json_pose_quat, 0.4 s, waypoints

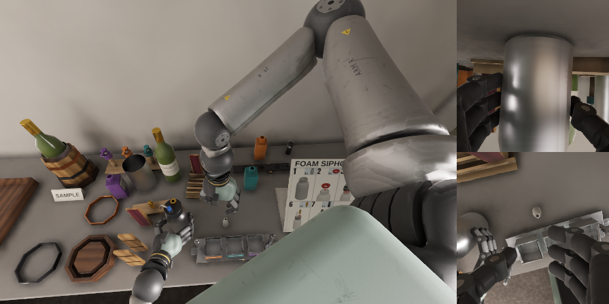R 369 -156 199, -1 -1 -100, -63 -77 1, 34, tips 0 -27 145, 23 25 147, 0 25 146, -23 25 146. L 447 -18 66, 73 -56 -40, 61 79 1, 67, tips 0 45 145, 23 -38 146, 0 -39 146, -23 -37 146. Base. Head -30 50. Camera 120 -38 779, 56 -32 -77, -50 -87 0
{"right": {"position": [0.369, -0.156, 0.199], "rotation": [0.005, 0.942, -0.336, -0.002], "gripper": 0.034, "thumb": [0.000, -0.027, 0.145], "index": [0.023, 0.025, 0.147], "middle": [0.000, 0.025, 0.146], "ring": [-0.023, 0.025, 0.146]}, "left": {"position": [0.447, -0.018, 0.066], "rotation": [0.520, 0.270, 0.792, -0.174], "gripper": 0.067, "thumb": [0.000, 0.045, 0.145], "index": [0.023, -0.038, 0.146], "middle": [0.000, -0.039, 0.146], "ring": [-0.023, -0.037, 0.146]}, "base": [0.000, 0.000, 0.000], "head": [-0.524, 0.872]}

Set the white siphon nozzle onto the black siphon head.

{"right": {"position": [0.362, -0.167, 0.110], "rotation": [0.001, 0.976, -0.218, -0.002], "thumb": [0.000, -0.027, 0.144]}, "left": {"position": [0.447, -0.018, 0.065], "rotation": [0.521, 0.271, 0.791, -0.173], "gripper": 0.052, "thumb": [0.000, 0.014, 0.140], "index": [0.023, -0.021, 0.143], "middle": [0.000, -0.022, 0.144], "ring": [-0.023, -0.022, 0.144]}}
